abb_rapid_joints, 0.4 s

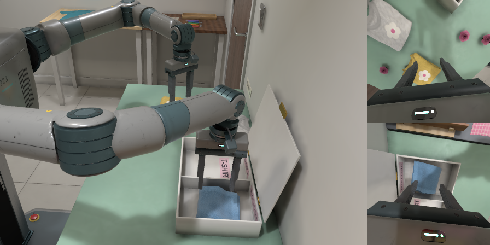R joints 101 25 -105 74 -77 83 -42, 723 -164 110, 0 0 -100, -100 2 0, 75. L joints 101 52 -99 103 96 -88 3, 599 318 118, 0 0 -100, -74 -67 0, 74. Torso joints 599. Base. Camera 639 -818 723, -2 84 -54, 100 4 4
T_ROB_R: MoveAbsJ [101.3,24.6,-104.9,73.9,-77.5,82.9,-41.6], vmax, fine, tool0;
T_ROB_R: g_MoveTo 74.9;
T_ROB_L: MoveAbsJ [101.2,52.0,-98.8,103.3,96.5,-88.1,3.1], vmax, fine, tool0;
T_ROB_L: g_MoveTo 74.2;
Set_torso [598.8];
Set_base [0.0,0.0,0.0];

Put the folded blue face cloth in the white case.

T_ROB_R: MoveAbsJ [103.4,26.1,-104.2,75.3,-76.4,85.1,-42.2], vmax, fine, tool0;
T_ROB_R: g_MoveTo 67.9;
T_ROB_L: MoveAbsJ [101.1,56.8,-99.3,103.2,95.5,-88.5,18.1], vmax, fine, tool0;
T_ROB_L: g_MoveTo 80.2;
Set_base [-0.1,-0.1,0.0];
